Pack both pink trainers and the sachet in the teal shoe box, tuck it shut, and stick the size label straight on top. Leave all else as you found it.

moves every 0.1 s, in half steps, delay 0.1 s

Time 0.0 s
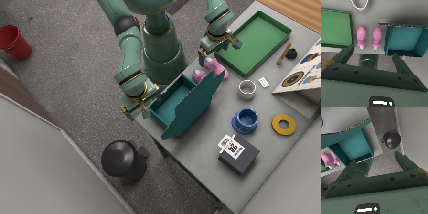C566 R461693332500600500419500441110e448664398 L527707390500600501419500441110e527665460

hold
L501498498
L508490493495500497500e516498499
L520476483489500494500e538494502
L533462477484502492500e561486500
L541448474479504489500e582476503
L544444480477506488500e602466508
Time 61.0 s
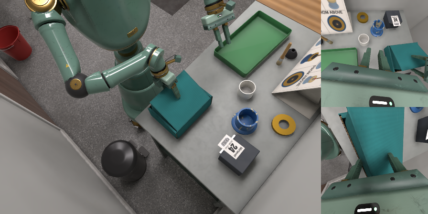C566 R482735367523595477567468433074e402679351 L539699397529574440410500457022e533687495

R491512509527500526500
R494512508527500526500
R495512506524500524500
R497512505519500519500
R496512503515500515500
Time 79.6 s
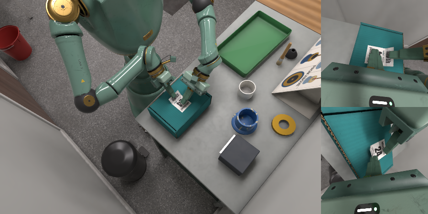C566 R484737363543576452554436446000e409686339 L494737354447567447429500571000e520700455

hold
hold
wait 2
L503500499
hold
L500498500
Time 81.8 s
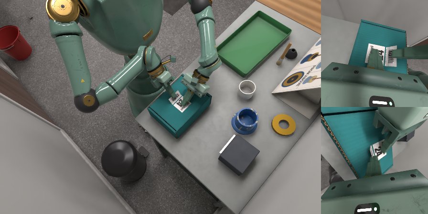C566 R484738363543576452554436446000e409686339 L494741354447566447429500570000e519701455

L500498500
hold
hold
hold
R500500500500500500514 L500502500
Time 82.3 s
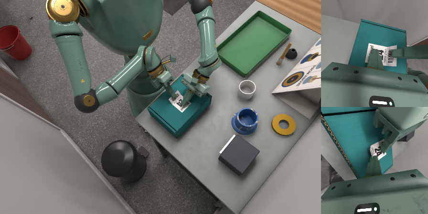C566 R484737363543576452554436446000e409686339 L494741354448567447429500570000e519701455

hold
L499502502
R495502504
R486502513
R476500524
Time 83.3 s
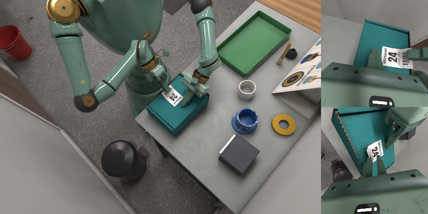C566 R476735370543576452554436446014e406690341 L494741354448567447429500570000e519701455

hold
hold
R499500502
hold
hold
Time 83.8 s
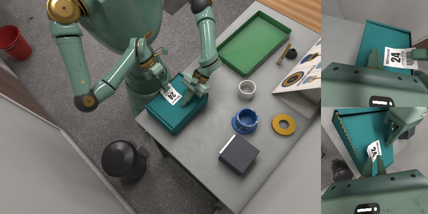C566 R476734371543576452554436446014e406691342 L494741354448567447429500570000e519701455

hold
R498500504 L497500501
hold
R499498502
hold
hold
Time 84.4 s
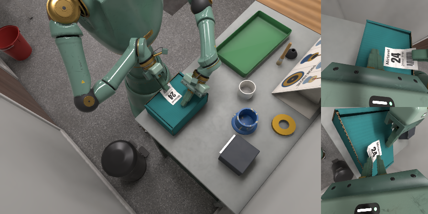C566 R476734371543576452554436446014e405691342 L494741354448567447429500570000e519701455

hold
R500492500500500500486 L508484511
R504484497 L516468524497502501500
R509472491e509484491 L525468543494502503500
R513466489 L527476555493502510500
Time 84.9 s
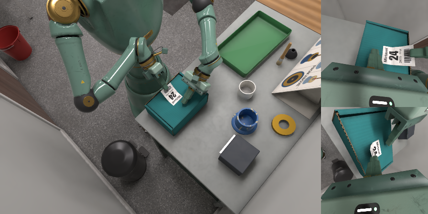C566 R476733371543576452554435446000e406691342 L496738356448566447429500570000e521701457

R516462483 L527482552493502510500
R519462481 L520486540495502506500
R525464475 L510490523
R528470472
R526478473
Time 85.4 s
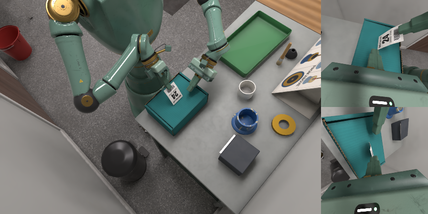C566 R481723366543576452554436446000e409685339 L501733367444561444430500571000e526703470

R521484477
R514492487
hold
R500498500
hold
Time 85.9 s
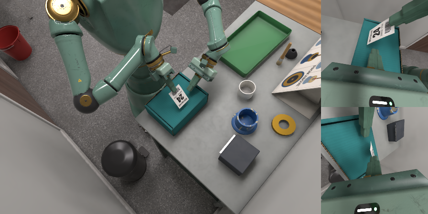C566 R485720361543577452554436446000e410682337 L501733367443561444430500571000e526703470

hold
hold
R496522503
R495542506
R487546511
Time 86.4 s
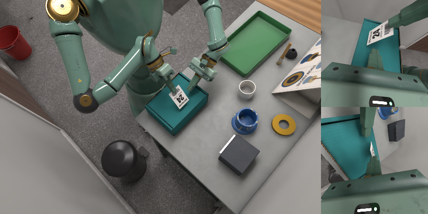C566 R485723362543576452554436446000e410683337 L502733367443561444430500571000e526703470

R484538517
R481536519
R482534518e494514508 L498500499499500502500
R487530511e495508504 L486506488496500503500
R494526508 L473514474496500503500
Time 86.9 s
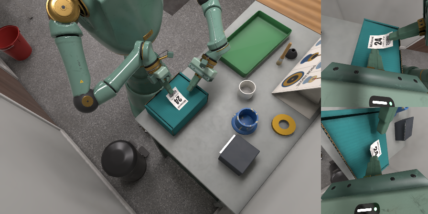C566 R481733366543576452554436446000e407688340 L501734367443560444430500571000e526703470

R495522504 L465516468496500503500
R496520503 L465516468495498504500
R497512501 L467516472
R499504502 L474512477498498504500
L482506486
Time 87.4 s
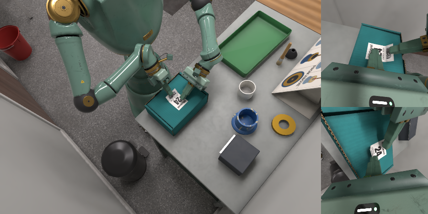C566 R480738366543576452554435446000e406689341 L492738359441556442430500571000e519705463

hold
hold
hold
L502502501
L500506500
L500508500
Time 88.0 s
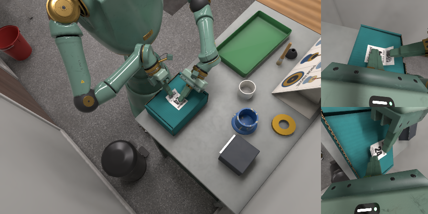C566 R480738366543576452554436446000e406690341 L491739358441556441429500571000e518706462

L499508502
L499508502
L500508500
L500508500
L500510500
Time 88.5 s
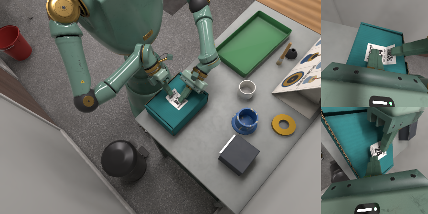C566 R480738366543576452554436446000e406689341 L491741358441556441429500571000e517706462

L499512502
L501512503501500498500
hold
hold
R500498500500500500520
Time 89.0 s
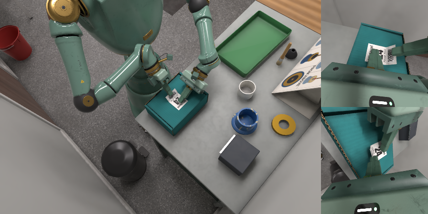C566 R480738366543576452554436446000e406689341 L491741357441554440429500571000e516707462

hold
hold
hold
R495504504504500505500 L499510502
R495506506512500511500
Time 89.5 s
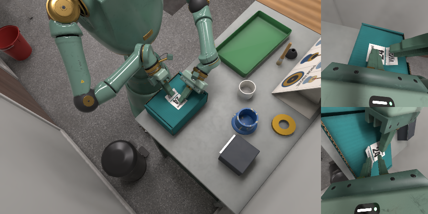C566 R481737366544576451554434447019e406689341 L491741358441554440429500571000e516707462

R494508508521502520500
R490510511525502525500
R488510514528500528500
R485510515530500529500
R482510518529500527500 L501510503
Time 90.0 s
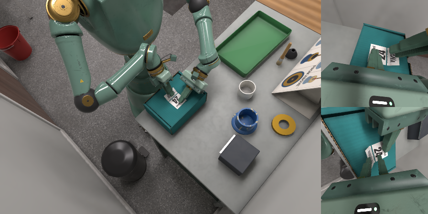C566 R480738367531588463562452438019e408686339 L491741358441554440429500571000e516707462

R476510524525500522500 L501510503
R473508526518500516500
R480508521512500511500
L502508501
R495508506
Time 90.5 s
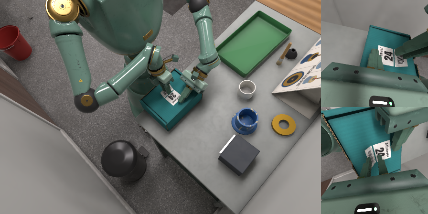C566 R476738371517596477567472432019e410684338 L491741358441554440429500571000e516707462

hold
R495506504 L499508502
R496504503
R499500502
R501498498 L501502507
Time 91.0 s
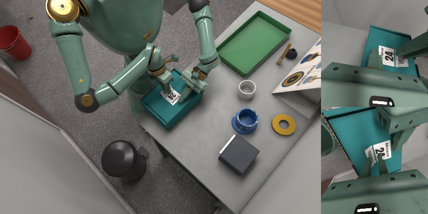C566 R476738371516596478567473431019e410684338 L491741358441555441429500571000e517707462

R504496497 L502494513
R505494496 L500492525499502502500
R507494495 L496494534495502504500
R505496494 L492500541495502504500
R505496494 L488500539495502504500
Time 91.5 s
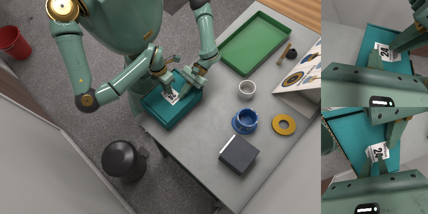C566 R477737370515597479568474431020e411683338 L491740363440553440430500571000e518708467

R505496496 L486502531
L483502523
L482502518499500502500
L484504517
L490502511
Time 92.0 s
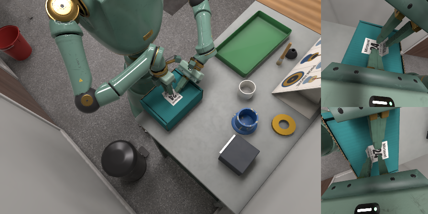C566 R478737369515597479568474431020e411682337 L487741370439551440430500571000e517711475

L495500504
hold
hold
L494498495
L488498489
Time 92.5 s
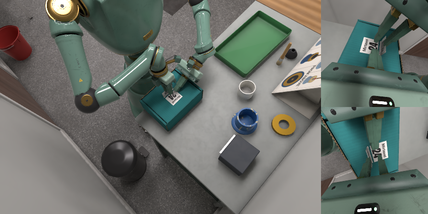C566 R478737369515597479568474431020e411682337 L486741371439551440430500571000e517712476

L485498485
L485500485
L489504492
L496508498
L502510501
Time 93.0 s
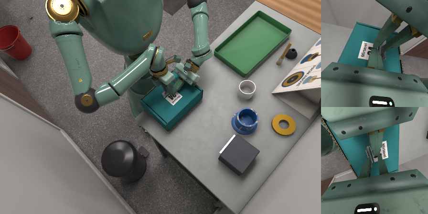C566 R478737369515597479568474431020e411682337 L483741368438551440430500571000e515712473

L502512501
L499514502
L499516502
L501516503
R500498500
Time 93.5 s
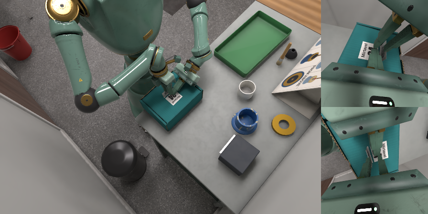C566 R478737369516596479568474431020e411682337 L483741368438549439430501571000e515712473

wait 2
R500496500
R500494500
R499490502
R499488502
R500500500 L500500500500500500500
hold
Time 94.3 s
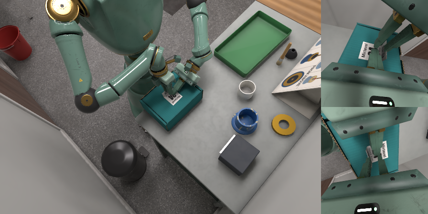C566 R478736369516596479568474431020e411682337 L483741367438549439430500571000e515712473

hold
hold
hold
hold
L499504502
L500508500
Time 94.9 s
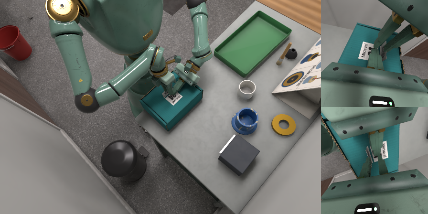C566 R478737369515597479568474431020e411682337 L483741367438549439430500571000e514712473

L500512500
L499516502
hold
hold
hold
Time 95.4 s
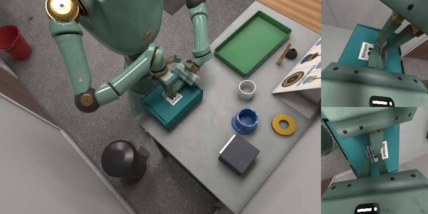C566 R478737369516597479568474431020e411682337 L483741367437547438430501571000e514712473

R500498500
R500494500
R499490502
hold
R499490502505496494500 L501516503
R499492502515494485500
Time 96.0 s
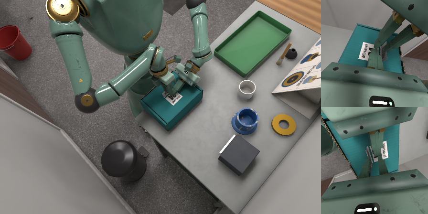C566 R478737369515597479568474431020e411682337 L483741367437547438430501571000e514712473

R499492502523492478500
R500492500525490475500
R500492500524490476500
R502492501524490476500
R502492501514496487500
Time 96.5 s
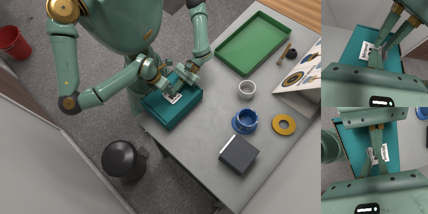C566 R478736369535594500568474432020e396683336 L483741367437547438430501571000e514712473

R500492500495504506500
R500490500481508519500
R500492500474510525500
R499498497474510525500
R497498496475510525500
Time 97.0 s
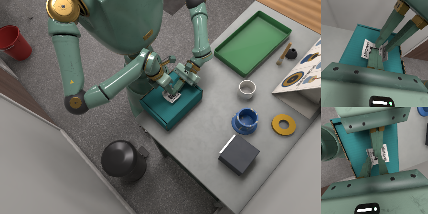C566 R478735370525596488568474432020e401683336 L483741367437547438430501571000e514712473

R497496494480508521500
hold
hold
R496500495499502502500
hold
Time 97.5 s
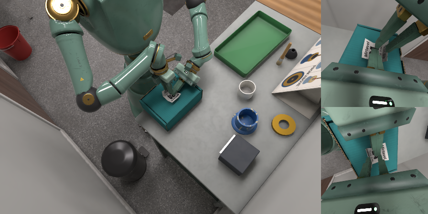C566 R478735370514596478568474432020e413681337 L483741367437547438430501571000e514712473

hold
L503522504
L503524504
hold
hold
R497496496501500498500
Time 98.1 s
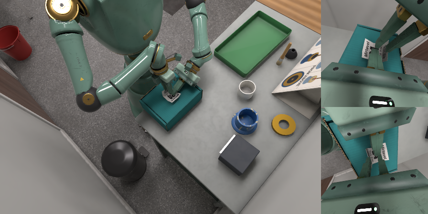C566 R478735370514596477568474432020e413681337 L483741367437546438430501571000e514712473

R497494496505498494500
R497492496510496489500
R496490498513496489500
R498490499513496489500
R498492499513496489500
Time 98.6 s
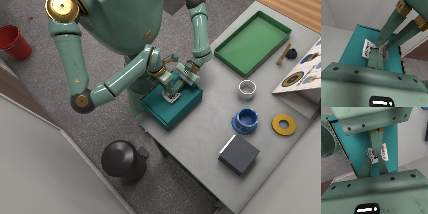C566 R478735370521596484568474432020e406682336 L483741367437546438430501571000e514712473

R500490500509496491500
R500490500505498496500
hold
R499490502
hold
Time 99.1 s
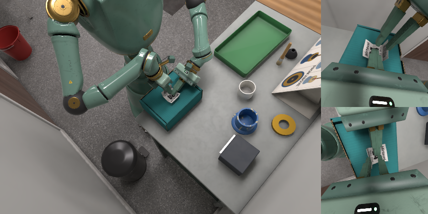C566 R477734369527596491568474432020e401682336 L483741367437546438430500571000e514712473

hold
R499490502
hold
hold
hold
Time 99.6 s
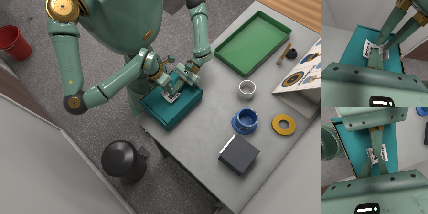C566 R477734370527596491568474432020e401682336 L483741367436546438430500571000e514712473

R500498500 L500526504
R503504499 L500524504
R503508499 L500520504
R503508499 L501516503
R504508500 L501510503
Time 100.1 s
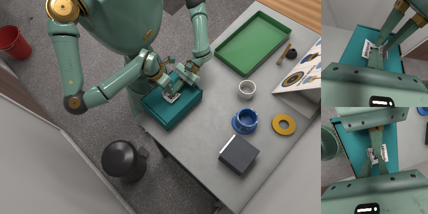C566 R478735369527596491568474431020e401683336 L483741367437547438430501571000e514712473

R504508500 L502506505
R504508500 L503500506
L506494505
L506488505
L508488506
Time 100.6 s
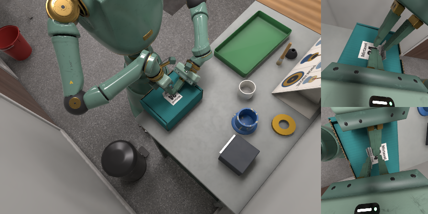C566 R478736369528596492568474431020e401683336 L483741368438549439430501571000e515712474

L506492505
hold
hold
hold
L508502493
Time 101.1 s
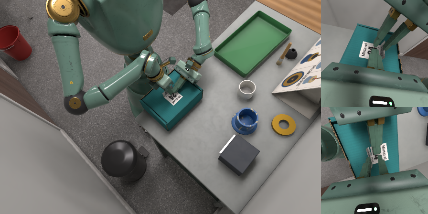C566 R478736369528596492568474431020e401683336 L484739369438549439430500571000e516712475

L517504484
R500504500 L520502474
L517502473
R496506503502500501500 L509506478
R495508506504500505500 L502508488
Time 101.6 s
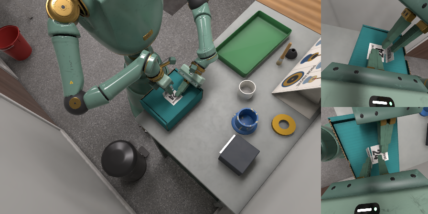C566 R478736369528596492568474431020e401683337 L488740364438549439430500572000e516710470

R491510509505500507500 L500508496
R490512511505500507500 L500508500
R489514512507500508500
R489516512509500509500
R489520512509502509500
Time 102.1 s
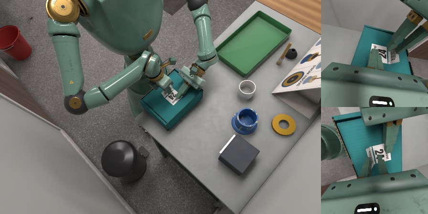C566 R477737371524597496569480431019e401683336 L488741363438548438430501571000e516710468

R489524512509502509500
R489526512511500508500
R490528511511500508500
R493530510511502508500
R494530508511502508500 L500506500
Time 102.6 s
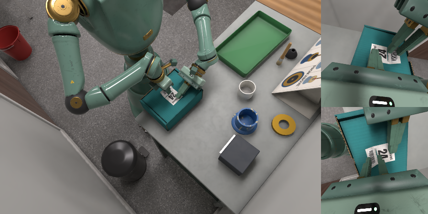C566 R476739372518598500570487430019e402683337 L488741363438548438430501571000e516710468

R497522501510502507500
R498512499506500505500
R500508500504500502500
hold
hold
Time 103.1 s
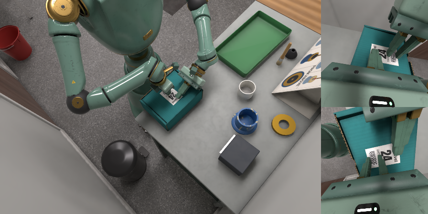C566 R475743373514599506570495429020e403684337 L488741363438548438430501571000e515710468

R498498499
R501492498499500502500
R505486494494502508500
R507486490489502512500
R507488490488502514500
R507492490489502512500
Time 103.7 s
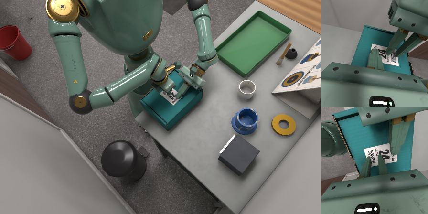C566 R476741372509600502570495429020e407682337 L488741362438548438430501571000e516710468

hold
hold
hold
R499510497
R501518498497498501500
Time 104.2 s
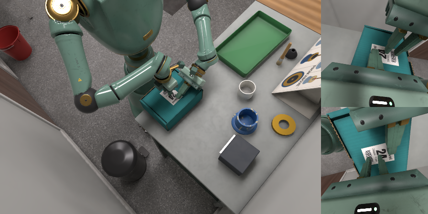C566 R477740370503600497570496428020e412681337 L488741362438548438430501571000e516710468

R500520500 L499508502
R500516500 L499510502
R498510499
hold
R500508500
